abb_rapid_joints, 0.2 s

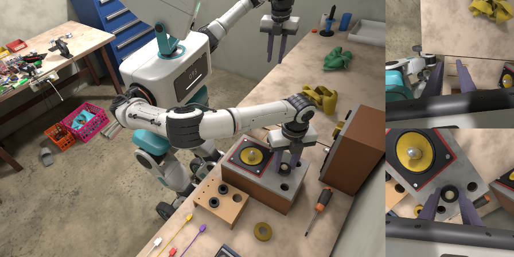R joints 111 13 -114 73 -64 79 104, 529 -64 149, 0 0 -100, 77 64 0, 43. L joints 138 67 -105 116 -60 108 -31, 335 310 297, 0 0 -100, 99 12 0, 31. Torso joints 270. Base. Camera 607 -576 853, -46 52 -72, 82 55 -12
T_ROB_R: MoveAbsJ [111.2,12.7,-114.0,73.1,-64.2,79.1,103.9], vmax, fine, tool0;
T_ROB_R: g_MoveTo 43.1;
T_ROB_L: MoveAbsJ [137.6,67.1,-104.6,116.2,-60.1,108.3,-31.5], vmax, fine, tool0;
T_ROB_L: g_MoveTo 31.3;
Set_torso [269.6];
Set_base [0.0,0.0,0.0];

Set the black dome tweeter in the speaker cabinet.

T_ROB_R: MoveAbsJ [110.5,12.8,-114.3,73.4,-64.7,78.3,104.1], vmax, fine, tool0;
T_ROB_R: g_MoveTo 33.6;
